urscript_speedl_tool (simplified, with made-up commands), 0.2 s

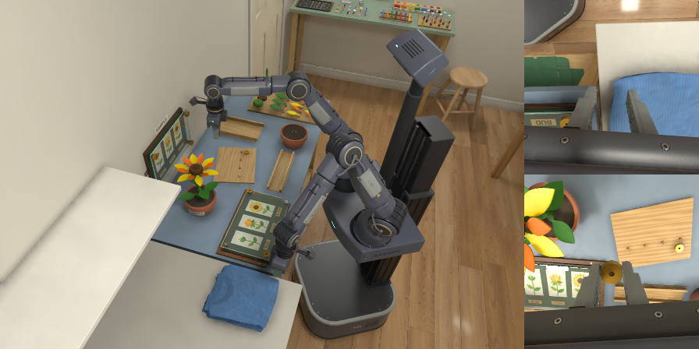R -161 1034 1224, 0 100 0, 14 0 99, 24. L 101 1227 712, 0 100 0, -41 0 -91, 35. Base. Camera 1335, 2 72 69, 100 -2 0

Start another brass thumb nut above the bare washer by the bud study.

right: speedl(in_tool([-0.035, -0.165, 0.001, -0.01, 0.00, -1.67]), a=5)
right: rq_move(254)
left: speedl(in_tool([0.000, 0.000, 0.000, 0.00, 0.00, 0.00]), a=5)
left: rq_move(173)
set_base([0.000, 0.000, 0.00])
